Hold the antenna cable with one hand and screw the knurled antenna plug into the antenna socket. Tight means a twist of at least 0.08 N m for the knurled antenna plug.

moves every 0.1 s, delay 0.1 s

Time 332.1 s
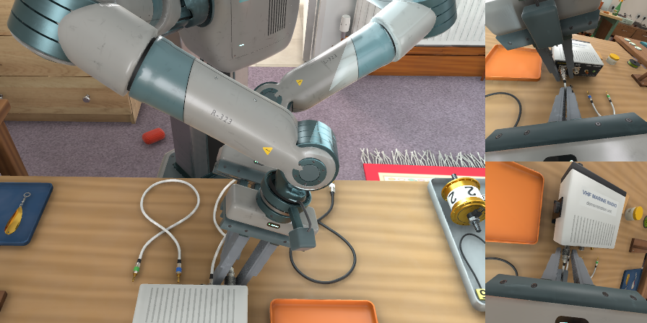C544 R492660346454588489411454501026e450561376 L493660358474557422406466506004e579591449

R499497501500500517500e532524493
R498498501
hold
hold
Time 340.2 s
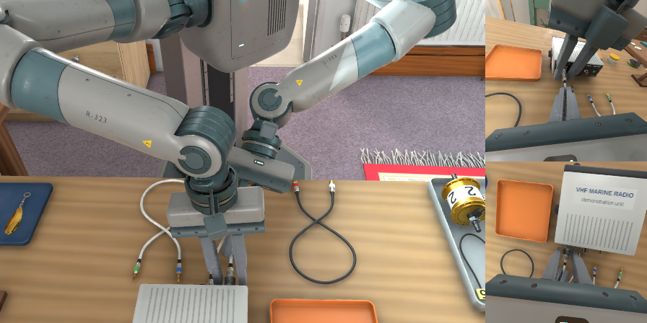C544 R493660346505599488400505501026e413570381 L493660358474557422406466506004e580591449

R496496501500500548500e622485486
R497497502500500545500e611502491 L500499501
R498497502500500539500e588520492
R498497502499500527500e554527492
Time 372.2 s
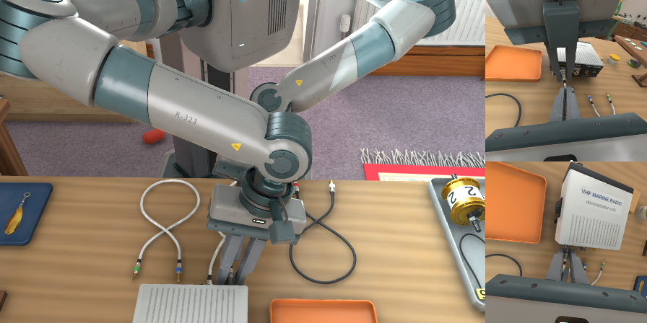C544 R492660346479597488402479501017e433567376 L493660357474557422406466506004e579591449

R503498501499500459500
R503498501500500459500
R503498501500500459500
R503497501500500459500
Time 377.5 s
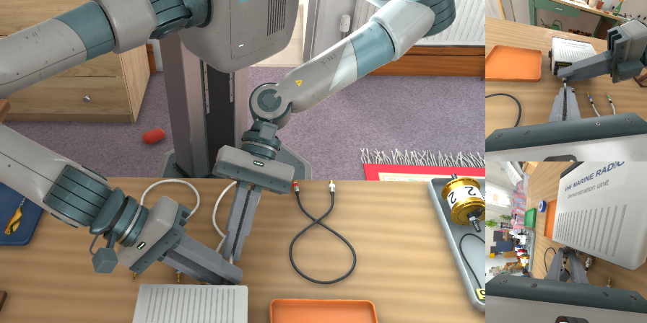C544 R495659346581557488442582500017e373610404 L493660357474557422406466506004e579591449

hold
hold
R500498500
R500498501499501500510
R500498501499501506509
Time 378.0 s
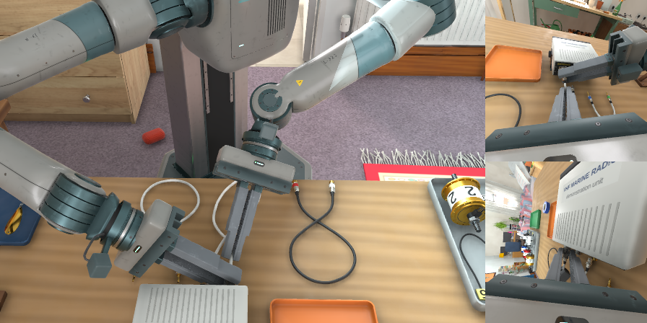C544 R495659346583554488446584501017e372612406 L493660357474557422406466506004e579591449

R500500502500500514500
R500501502501499527500
R499502502501500538500
R497501501500501546500
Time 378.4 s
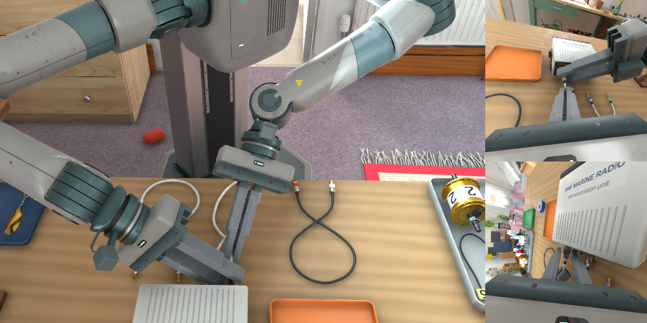C544 R495659346575565488435576500026e374608402 L493660357474557422406466506004e579591449

R495500500499501549500
R495499500500501549500
R495499500500500549500
R495498501500500548500
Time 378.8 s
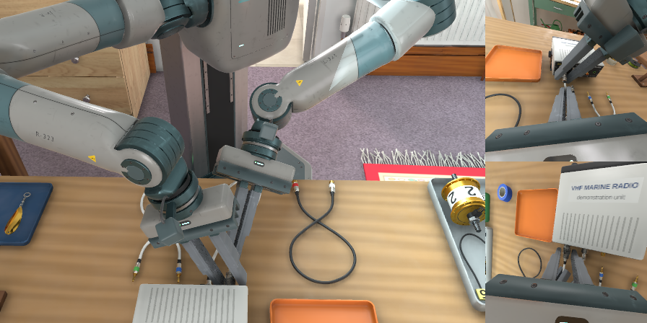C544 R494660346531594488405531501026e395585387 L493660357474557422406466506004e579591449

R495498502500500548500
R496498502500500548500
R496497502500500548500
R497496502500500544500 L500499501
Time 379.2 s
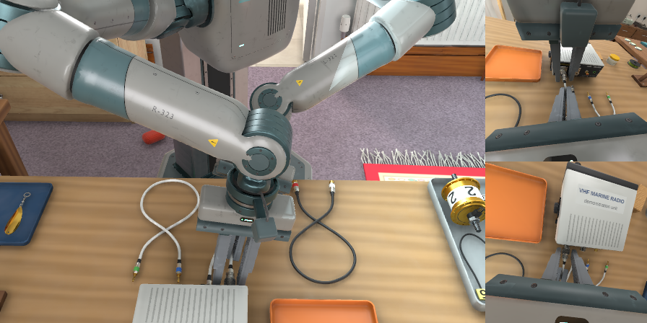C544 R492660346476596488403476501026e433563377 L493660357474557422406466506004e579591449

R498496502500500538500e586520492
R499497501500500526500e551529491
hold
R498498501
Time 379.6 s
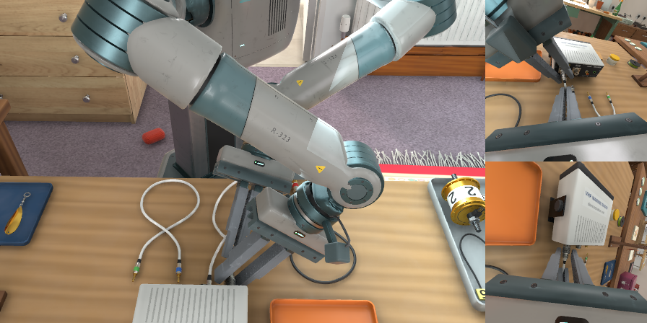C544 R491659346435575489424435501026e464566375 L493660357474557422406466506004e579591449

R499498502
hold
hold
hold
R501499501500500495474
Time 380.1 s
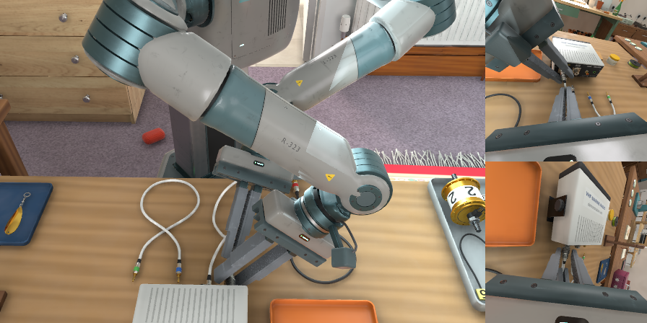C544 R491659346432573489427432501026e466568374 L493660357474557422406466506004e579591449

R501499501500500488500
R501499501500500477500
R502500501499500468500
R502500501499500462500
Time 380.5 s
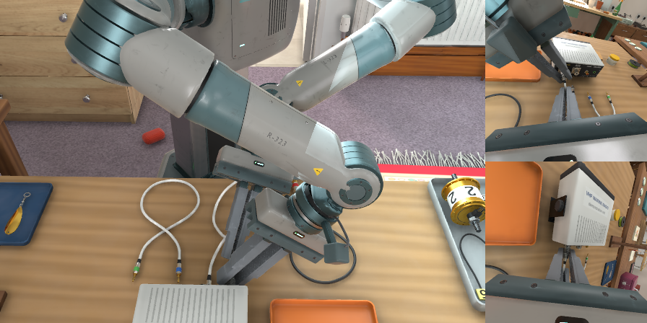C544 R491660346441580488419441501016e458566374 L493660357474557422406466506004e579591449

R503499500499500460500e405507512
R503498501500500459500
R503497501500501459500
R503498501500501459500
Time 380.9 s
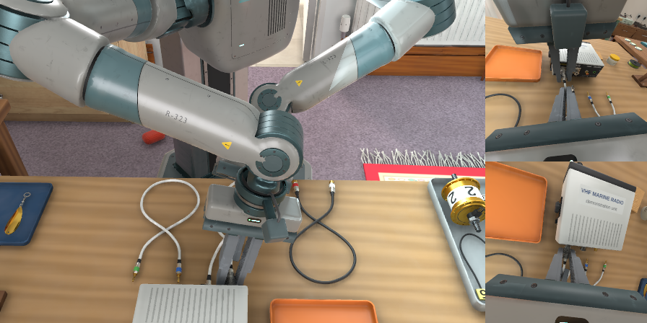C544 R492660346483598488401483501017e426568377 L493660357474557422406466506004e579591449

R503498501500500459500
R503497501499500459500
R503496501499500459500
R503496501500500459500
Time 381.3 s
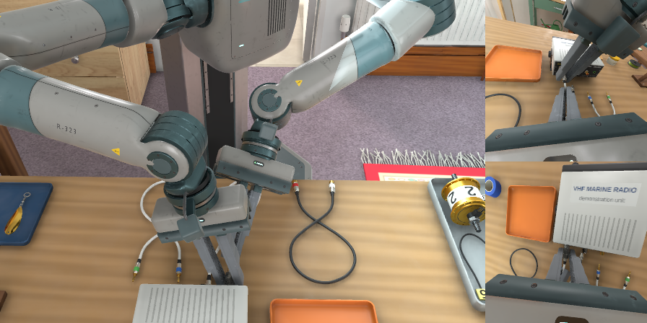C544 R494660346531594488405532501017e395585387 L492660357474557422406466506004e579591449

R503496501500500460500
R502496501500501465500
R501496501499501471500
R501496501499501480500
